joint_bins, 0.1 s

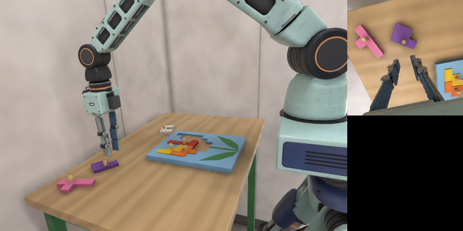R joints -24 45 -13 85 12 51 3, 577 144 909, -1 0 -100, 7 -100 0, 32. Torso joints 380. Base. Camera 80 633 1196, 46 -84 -29, -89 -45 -8

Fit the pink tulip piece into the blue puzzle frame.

125 138 129 109 126 137 131 60 128 128 128 128
